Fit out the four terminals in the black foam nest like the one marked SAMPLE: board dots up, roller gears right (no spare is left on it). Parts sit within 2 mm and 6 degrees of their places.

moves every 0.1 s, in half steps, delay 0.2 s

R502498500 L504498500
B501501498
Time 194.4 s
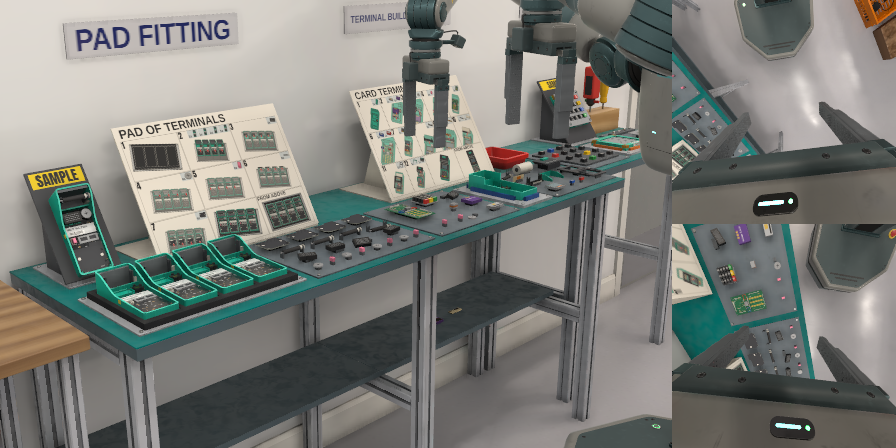C517 R547586698500600500536500407128e590492766 L583562601500600500536500407128e604515522

B504505492
L502500498 B508511483
B512516473
L502500494 B516521464
B521526456
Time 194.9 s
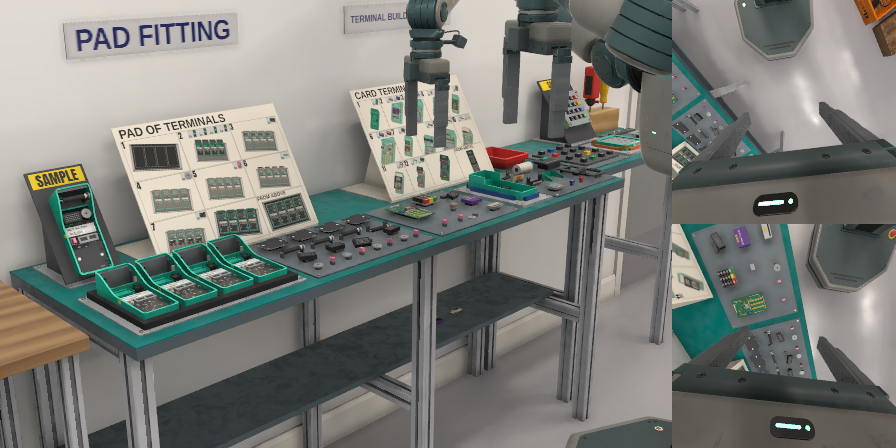C517 R548586699500600500533500406128e592492766 L581562602500600500533500406128e601515521

B525530449
R502498498 B528534442
B531537435
B534541429
B537543424
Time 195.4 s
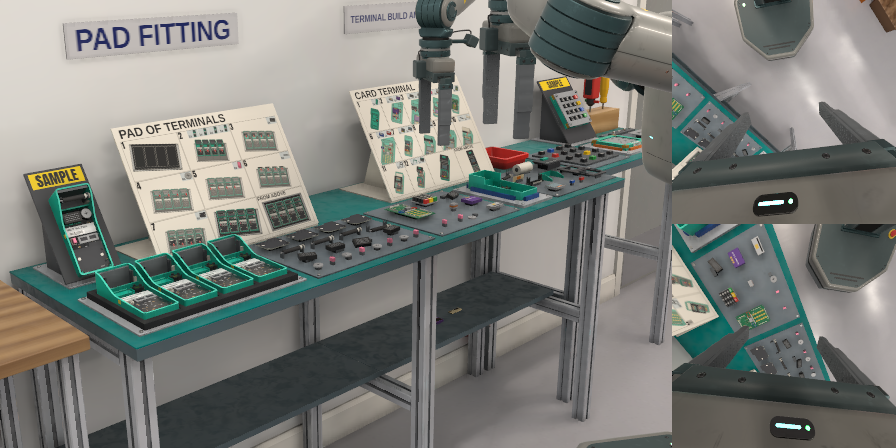C517 R553586705500600500516500401128e608492763 L569562602500600500516500401128e577515520

B539546420
B540547417
B541548415
B542549414
B543549414
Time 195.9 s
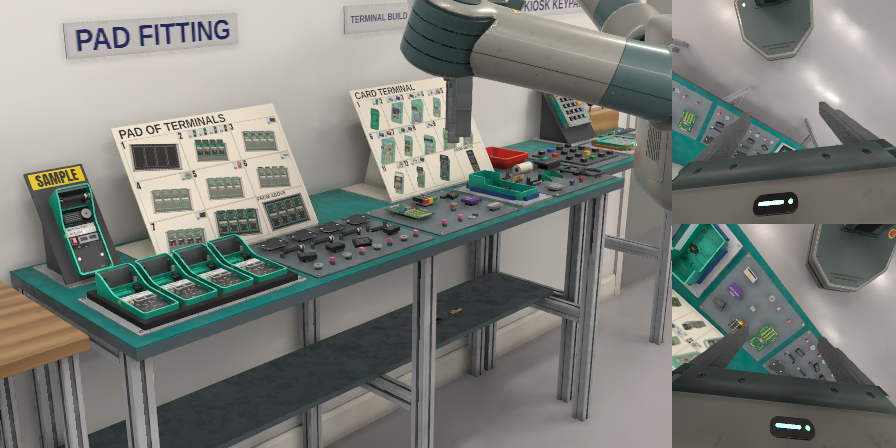C517 R565586711500600500488500401128e633492752 L551562609500600500488500401128e536515527

B542549414
B541548416
B540546419
B538544423
B535542427
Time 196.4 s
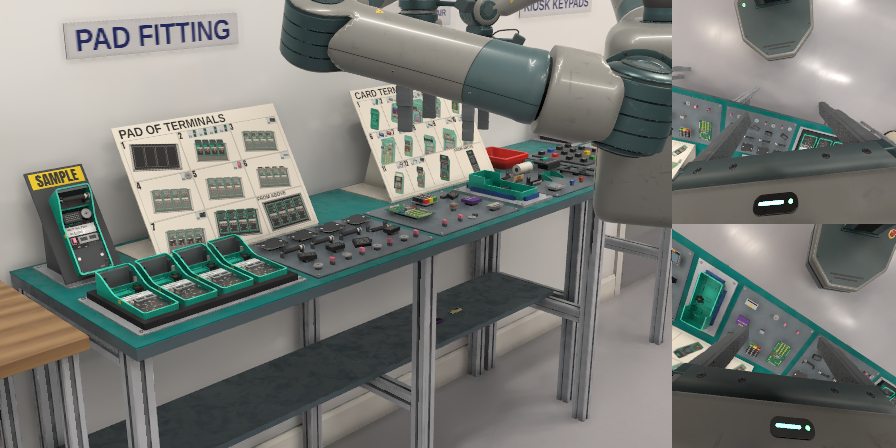C517 R578586714500600500458500409128e656492733 L534562621500600500458500409128e495515548

R502498498 B532539432
B530535438
B526532445
B522528453
B518523461
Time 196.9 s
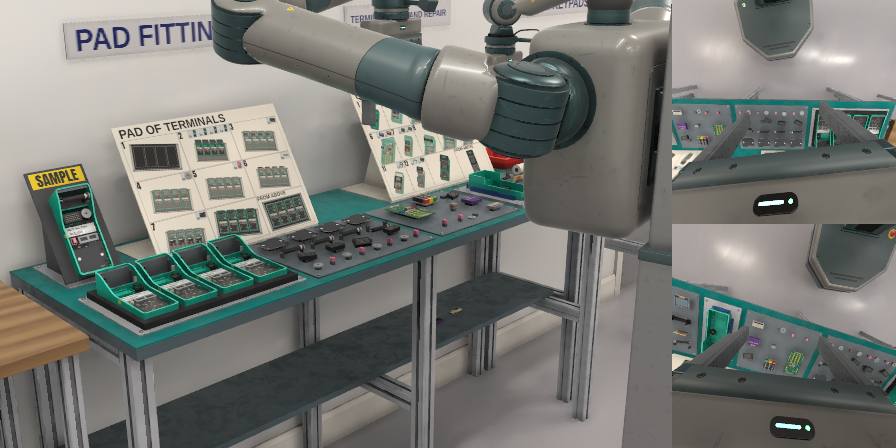C517 R590586714500600500437500422128e670492712 L524562634500600500437500422128e468515574

B514518470
B510513478
B506507487
hold
hold
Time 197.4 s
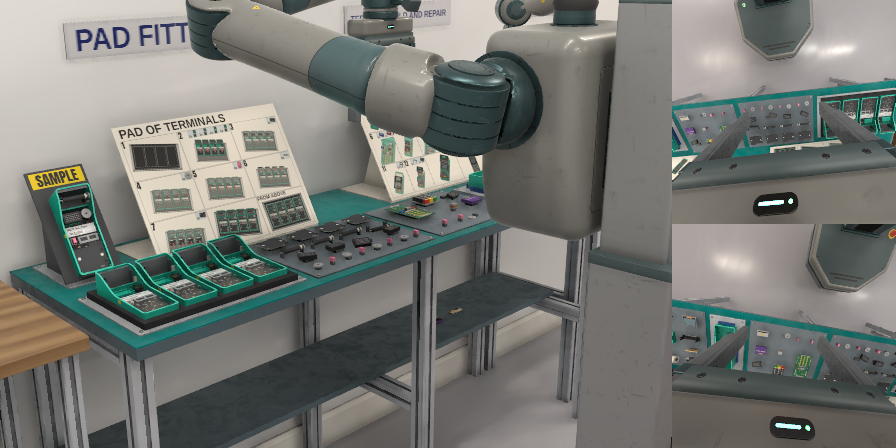C517 R595586713500600500429500430128e675492700 L520562641500600500428500430128e456515590

hold
hold
hold
hold
hold
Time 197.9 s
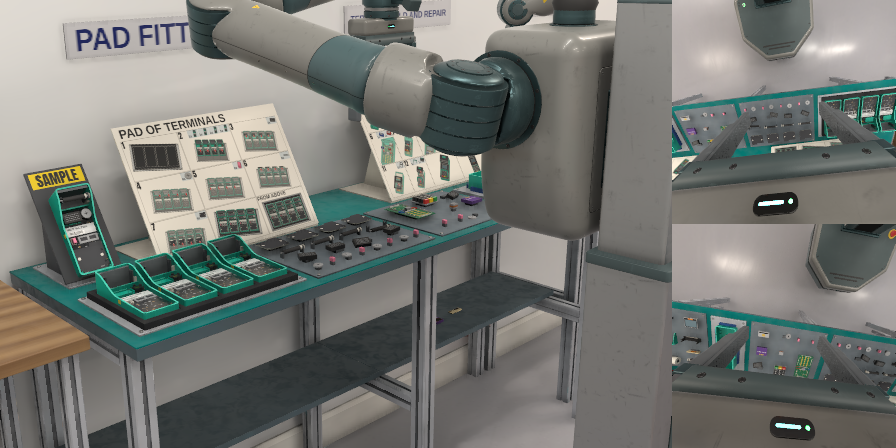C517 R595586713500600500428500430128e675492700 L521562642500600500428500430128e456515591

hold
L491508509e500494496
L478518524e497490492
L459534545e496502494
L449544562
L439552573502502500500
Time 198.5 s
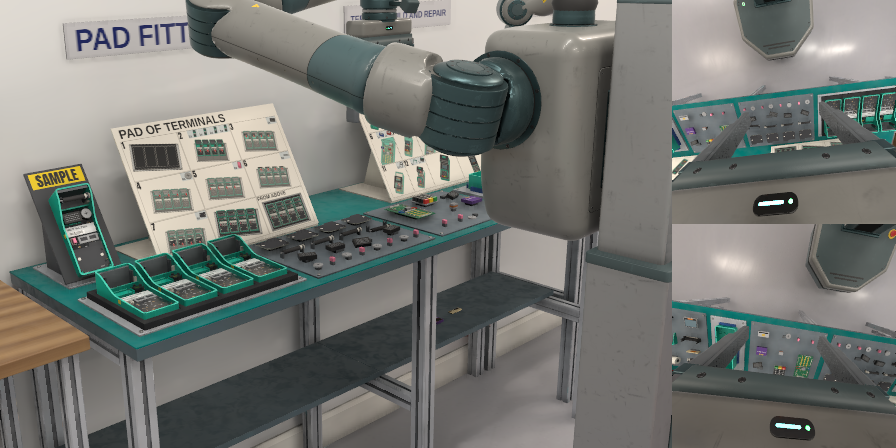C517 R595586713500600500428500430128e675492700 L519563643500600500428500430128e455514591

L438556577
L436558579
L436558579
L436558579
L434556579502502502500
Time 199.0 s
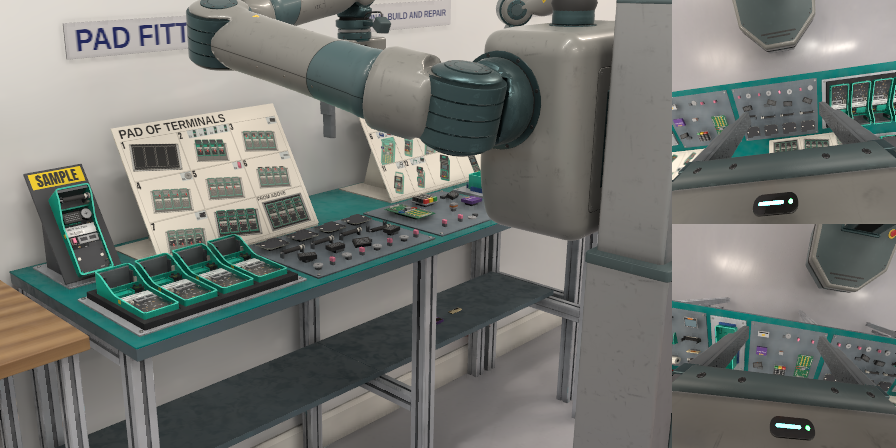C517 R595586713500600500428500430128e675492700 L508573658501600499428500431128e455520593

L436556579
L436556577
L441552571
L449546562
L459536547
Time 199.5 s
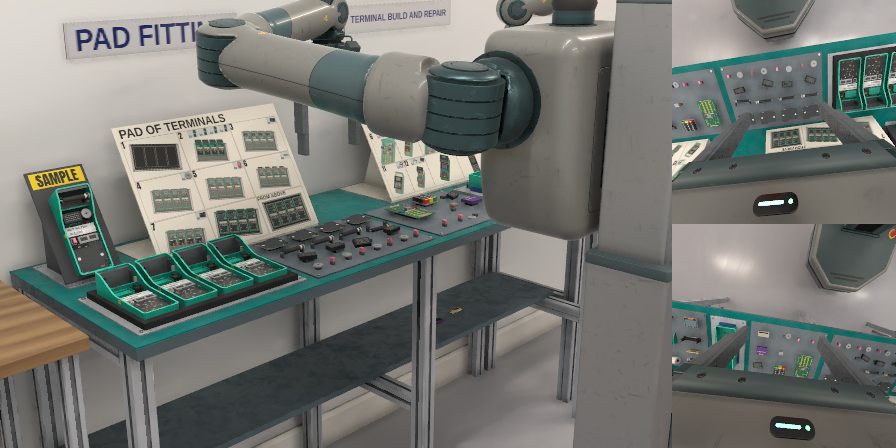C517 R595586713500600500428500430128e675492700 L495585674501600499427500432128e458529599

L471524534
L483512519
hold
hold
hold
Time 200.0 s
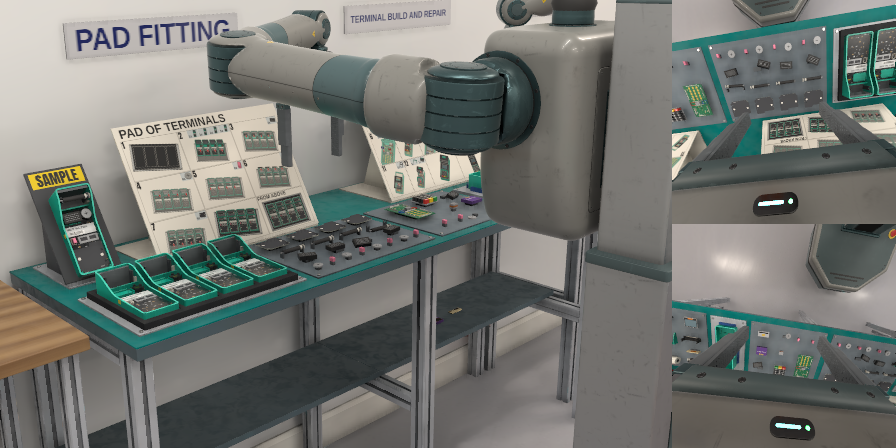C517 R595586713500600500428500430128e675492700 L487593684500600500427500432128e461533603

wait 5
L500496494
hold
hold
hold
hold
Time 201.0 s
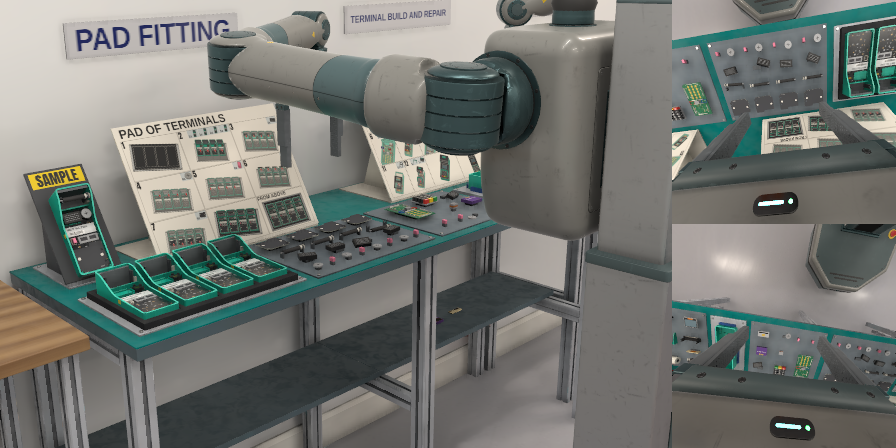C517 R595586713500600500428500430128e675492700 L487593684500600500427500432128e461533603

L501506486500490500460
L500518472500478500460
L498538452500458500460
L495552436500444500460
L494564426500434500460
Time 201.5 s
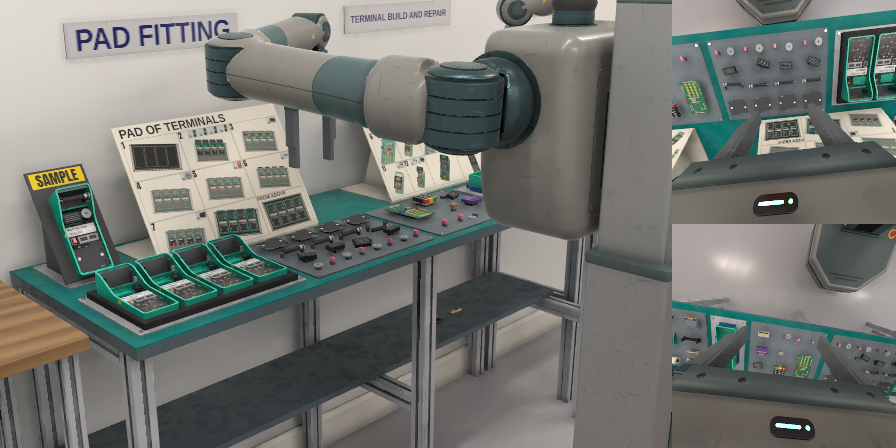C517 R595586713500600500428500430128e675492700 L487594682500600500432500427088e460533602

L494570422500430498476e457536441
L496574420500430498500e462540443
L496574420500430498500
L498578420500430500500
L496578422500430500500
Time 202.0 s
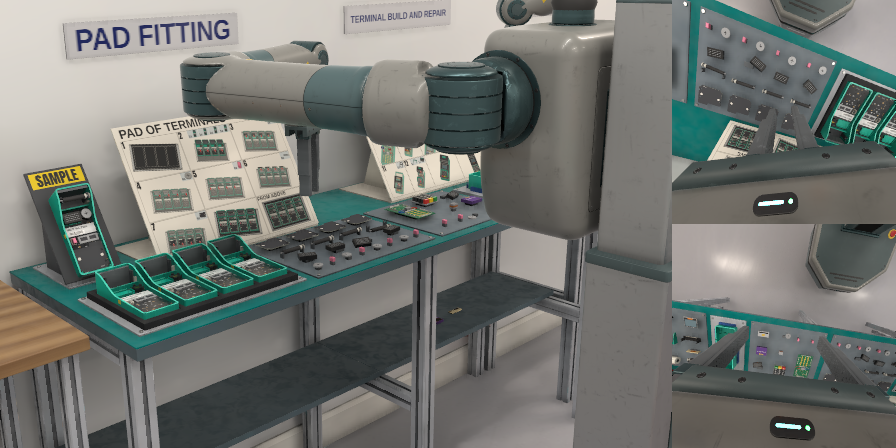C517 R595586713500600500428500430128e675492700 L485608668500600500471500404028e451540591

L496576428500434500500
L497568436500442498500
L496552450500456498500
L499538464500468498500
hold
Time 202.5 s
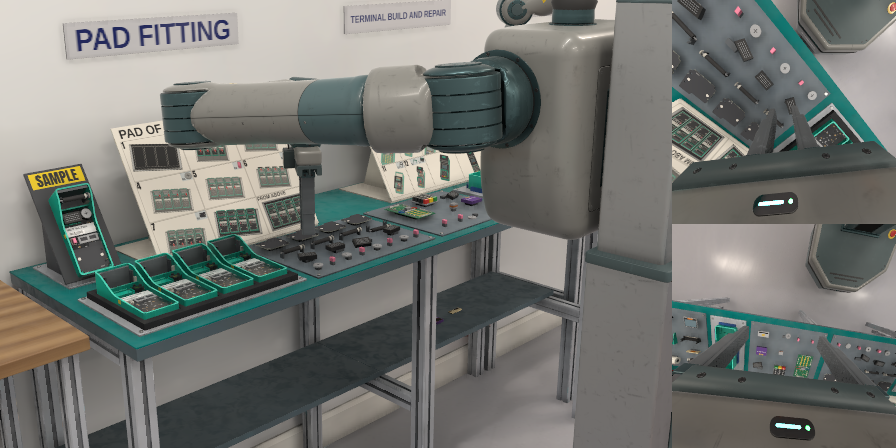C517 R595586713500600500428500430128e675492700 L485623654500600500517500401028e445549579

L499510488
L500502494
hold
hold
hold
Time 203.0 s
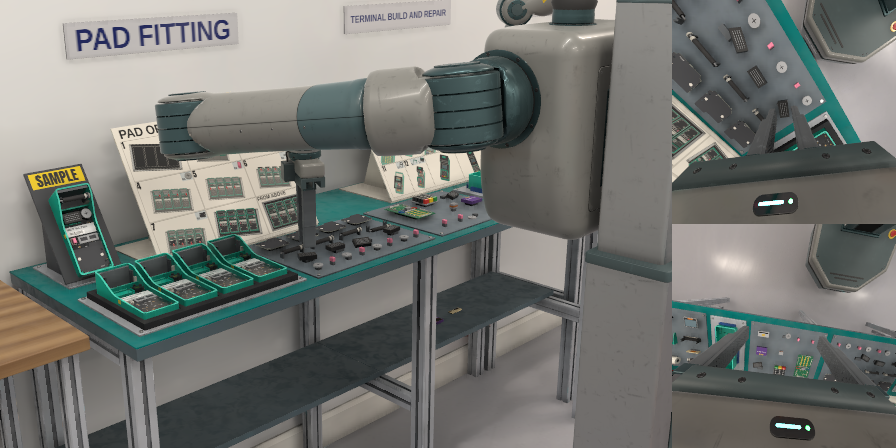C517 R595586713500600500428500430128e675492700 L484627650500600500527500404028e444553576

hold
L500512498
L500526500500502502500
L500536498
L500532500
L500520498500502500500
hold
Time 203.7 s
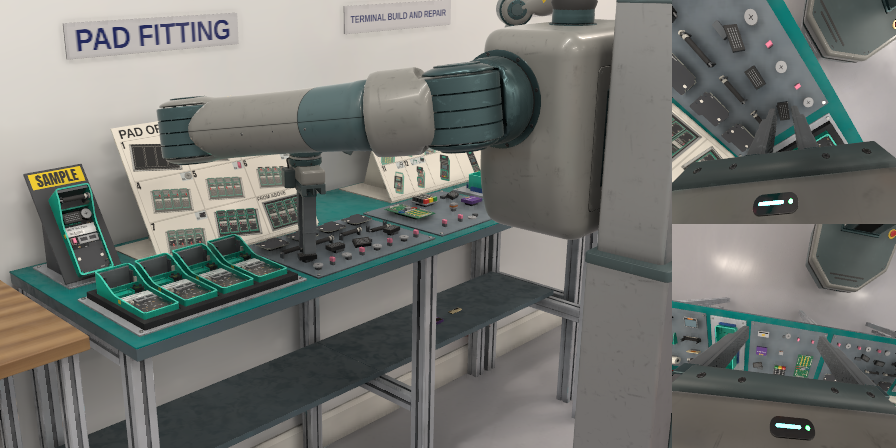C517 R595586713500600500428500430128e675492700 L484631650500600500526500403028e444555576

hold
hold
hold
L500498498500500500488
hold
hold
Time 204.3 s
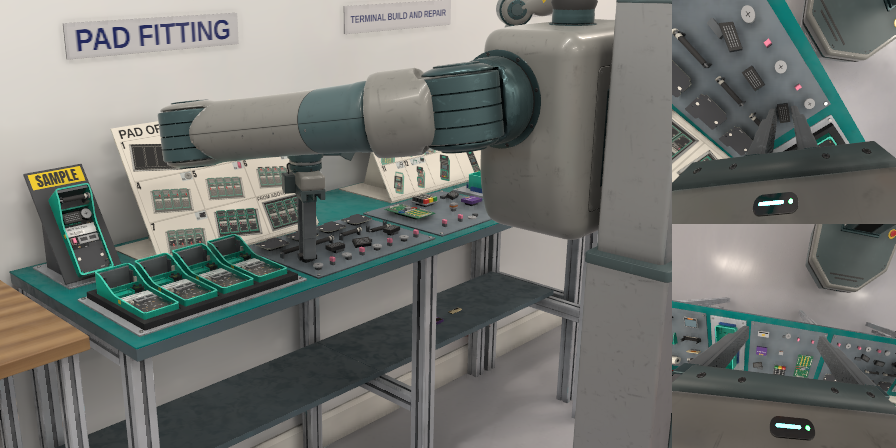C517 R595586713500600500428500430128e675492700 L484633651500600500525500403028e445556576

hold
L502490498500500500496
L502478498
L485466493500496500500
L459462485500484500500
L428464475500472500500
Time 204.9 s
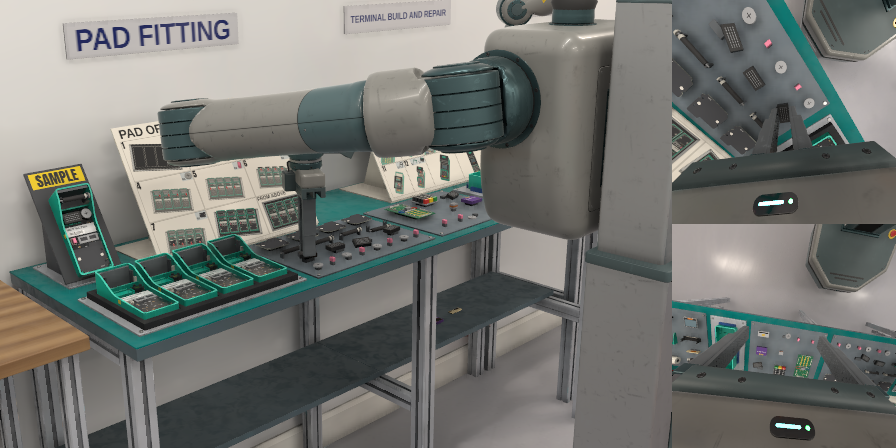C517 R595586713500600500428500430128e675492700 L485631651500600500525500403019e445556576

L403466467500462500500
L389470462500456500500
L383474461500454500500
L387482463502456500500
L397490466502460502500
